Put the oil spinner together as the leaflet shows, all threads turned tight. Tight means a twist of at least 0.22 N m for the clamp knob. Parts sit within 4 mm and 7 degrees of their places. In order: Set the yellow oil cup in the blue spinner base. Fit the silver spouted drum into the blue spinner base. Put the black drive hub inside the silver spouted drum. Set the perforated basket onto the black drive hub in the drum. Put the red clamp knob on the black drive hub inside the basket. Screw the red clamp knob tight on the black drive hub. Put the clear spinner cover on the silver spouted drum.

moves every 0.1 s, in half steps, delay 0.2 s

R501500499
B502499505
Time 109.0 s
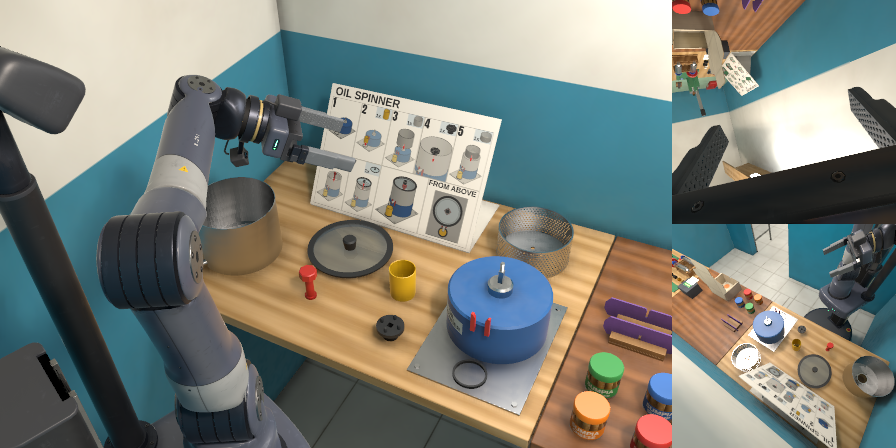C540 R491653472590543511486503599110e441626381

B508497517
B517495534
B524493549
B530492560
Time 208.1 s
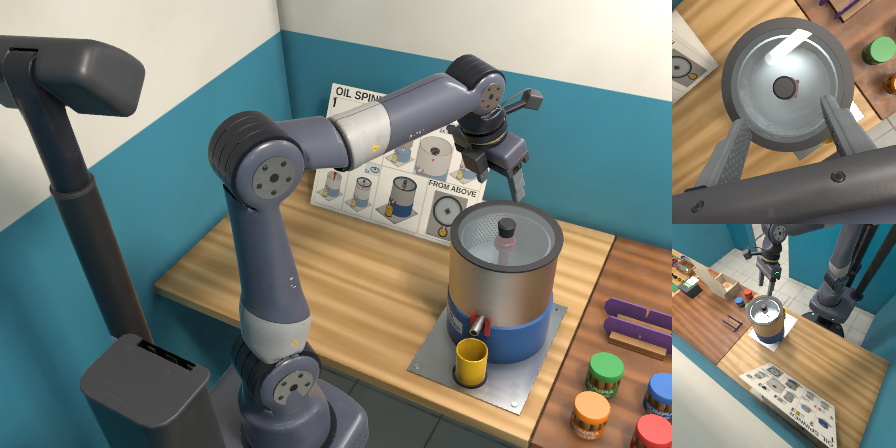C540 R553682478527594521562500422065e465623422

hold
hold
hold
hold
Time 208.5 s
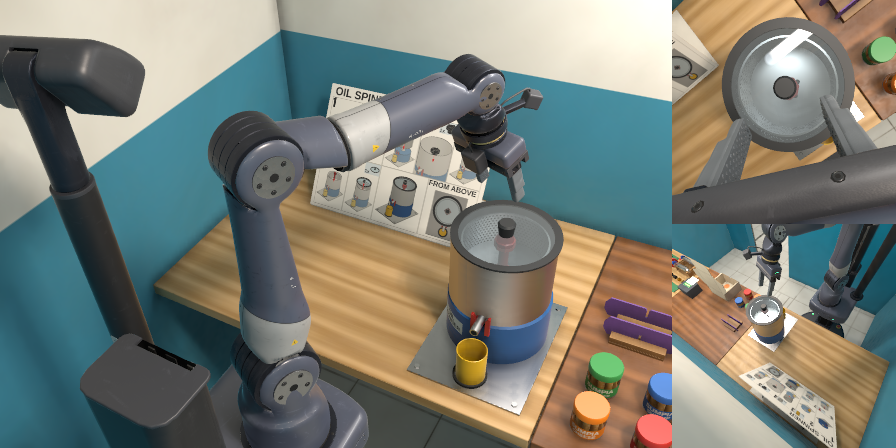C540 R553682478527594521562500422065e465623422

hold
hold
hold
hold
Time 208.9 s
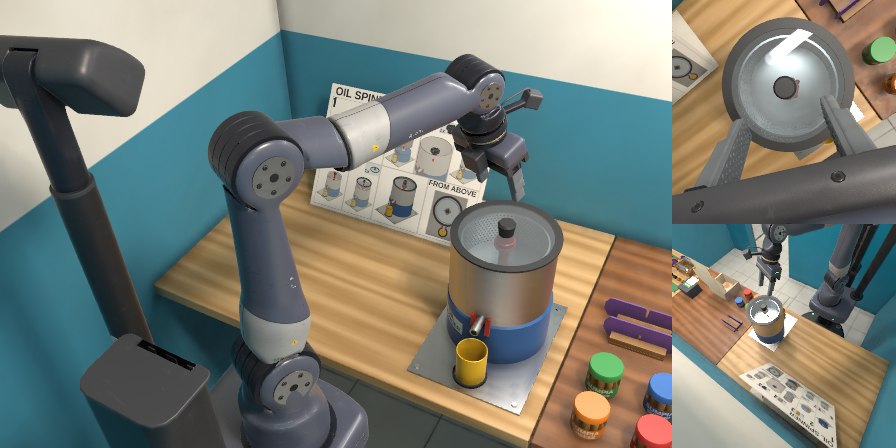C540 R553682478527594521562500422065e465623422

done
